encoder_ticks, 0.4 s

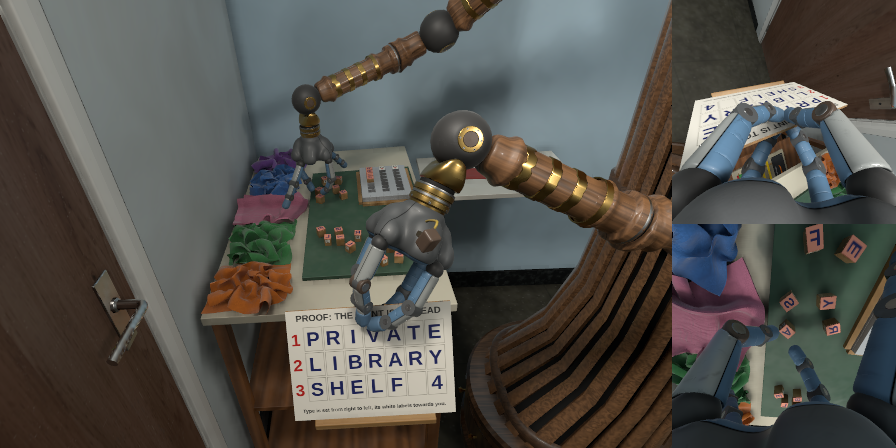R joints 42 52 -86 61 54 -76 -123, 751 -322 849, 0 0 -100, -83 55 0, 27, tips 0 -24 179, 146 0 157, 1 23 178, -144 0 159. L joints -49 -11 49 125 -19 -88 -141, 587 402 1029, 48 43 -76, 58 49 65, 4, tips 0 12 176, 11 0 175, 0 -12 176, -11 -1 176. Torso joints 556. Base. Camera 575 835 1484, 9 -83 -55, -100 -6 -8
2520,2638,1071,2746,2659,1187,646,27,0,-24,179,146,0,157,1,23,178,-144,0,159,1491,1920,2604,3475,1833,1049,445,4,0,12,176,11,0,175,0,-12,176,-11,-1,176,556,0,0,2048

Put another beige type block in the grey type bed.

2524,2632,1070,2740,2656,1195,641,27,0,-24,179,146,0,157,1,22,178,-146,0,157,1490,1920,2604,3476,1831,1048,445,0,-6,-10,159,-23,-18,145,17,26,141,22,13,149,556,0,0,2048
